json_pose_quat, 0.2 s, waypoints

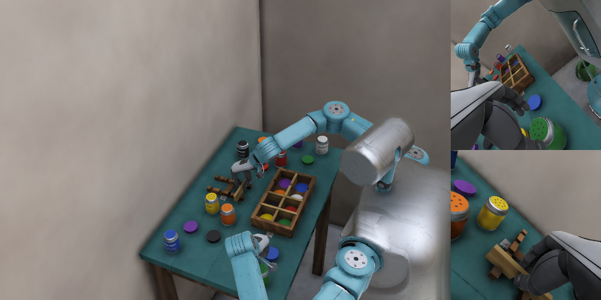R 638 -33 892, 0 1 -100, 99 16 0, 4, tips 15 37 124, 21 56 125, 4 56 125. L 372 266 947, 0 0 -100, -26 97 0, 56, tips 15 -11 124, 21 -83 126, 4 -83 125. Base. Camera -55 914 2004, 49 -61 -62, -82 -57 -8
{"right": {"position": [0.638, -0.033, 0.892], "rotation": [0.002, -0.648, -0.761, -0.003], "gripper": 0.004, "thumb": [0.015, 0.037, 0.124], "index": [0.021, 0.056, 0.125], "middle": [0.004, 0.056, 0.125]}, "left": {"position": [0.372, 0.266, 0.947], "rotation": [0.000, -0.131, 0.991, 0.001], "gripper": 0.056, "thumb": [0.015, -0.011, 0.124], "index": [0.021, -0.083, 0.126], "middle": [0.004, -0.083, 0.125]}, "base": [0.000, 0.000, 0.000]}

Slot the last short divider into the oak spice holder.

{"right": {"position": [0.634, -0.036, 0.922], "rotation": [0.002, -0.635, -0.773, -0.003], "gripper": 0.000, "thumb": [0.016, 0.049, 0.119], "index": [0.020, 0.049, 0.122], "middle": [0.004, 0.052, 0.123]}, "left": {"gripper": 0.057}}
